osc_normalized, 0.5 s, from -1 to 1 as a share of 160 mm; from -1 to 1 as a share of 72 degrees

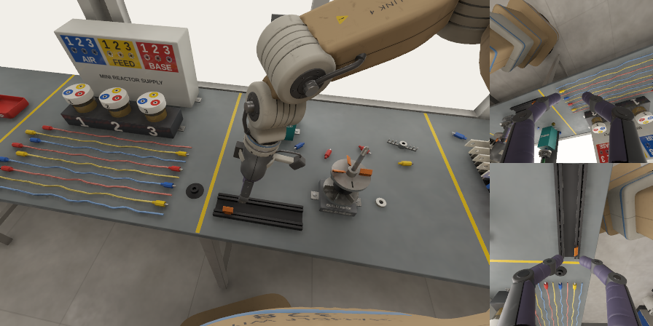R 362 -85 122, 7 16 -98, -91 42 0, 24, tips 0 -21 147, 0 20 147. L 337 310 269, 18 -18 -97, 71 70 0, 33, tips 0 25 146, 0 -25 147. Base. Head -14 52. Camera 93 -16 566, 60 -15 -79, -24 -97 0

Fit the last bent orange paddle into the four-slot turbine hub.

[0.002, 0.225, -0.481, 0.001, -0.001, 0.011, 0.61, 0.000, 0.000, 0.000, 0.000, 0.000, 0.000, 0.000, 0.000, 0.000, 0.000, 0.000, 0.000, 0.46, 0.000, 0.000, 0.000, 0.000, 0.000, 0.000, 0.000, 0.000, 0.000, 0.000, 0.000]
